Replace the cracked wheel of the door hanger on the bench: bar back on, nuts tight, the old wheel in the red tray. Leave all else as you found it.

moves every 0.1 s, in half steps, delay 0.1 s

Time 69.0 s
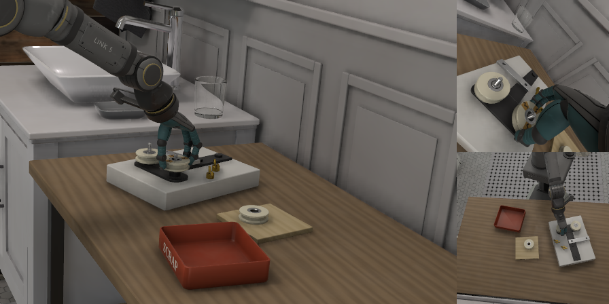C517 R485617603500600500572500569048t513508605i520569605m505569605e415538533

R504442484
R511450463502504502500
R520472430502506502500
R528496401500508502500
R533512381500508500500
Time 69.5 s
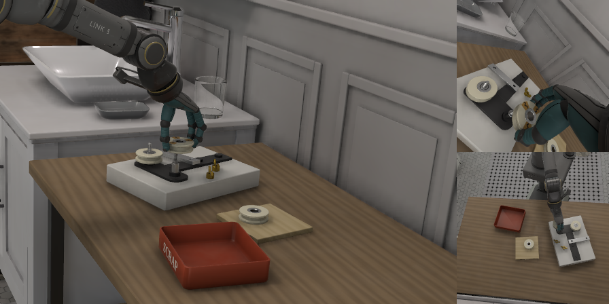C517 R487606596500600500574500568048t513508604i520569605m505569605e412535529

R534520373500508500500
R536522374500508500500
R536522372500508500500
R536522374500508500500
R534522373500508500500
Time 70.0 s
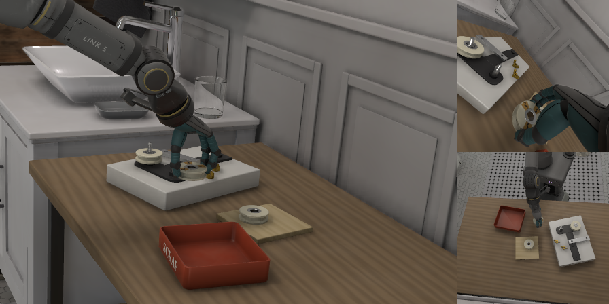C517 R494610570500600500578500563048t513508604i520569605m505569605e411533519

R534522373498508500500
R536522374498508500500
R533520377498508500500
R532520387500508500500
R525516409500508500500
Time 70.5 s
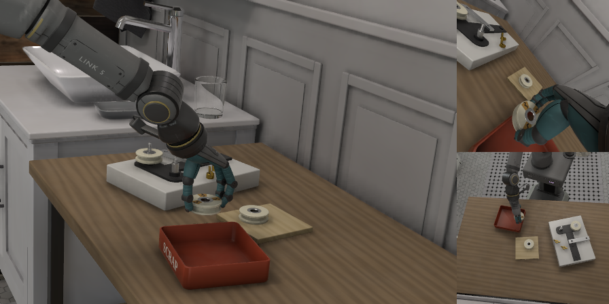C517 R501615543500600500581500558048t513508604i520569605m505569605e413533511

R519512434500508500500t500518498
R511506461
hold
hold
R500498500
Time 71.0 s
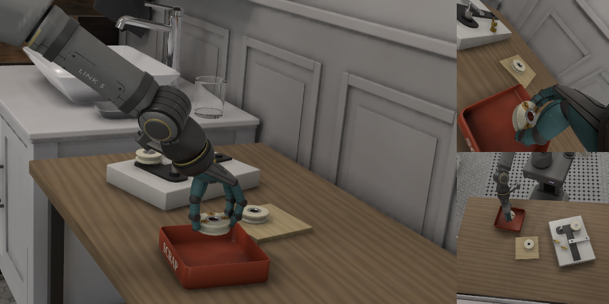C517 R504617532500600500583500555048t512508604i520569605m505569605e415534507

hold
hold
hold
hold
R500500502
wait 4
R501518492
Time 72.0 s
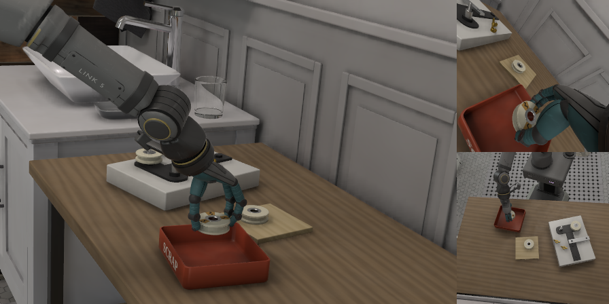C517 R504617533500600500583500555048t512508604i520569605m505569605e415534507

R502536486
R502558486
R501564492
R499558496
R498544500
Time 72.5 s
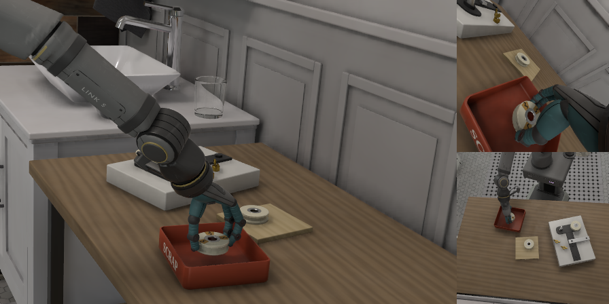C517 R504626531500600500583500555048t512508604i520569605m505569605e418536505

R500524500
R500510500
hold
hold
Rt500513499i500494500m500494499
Rt500505500i500498500m500498500
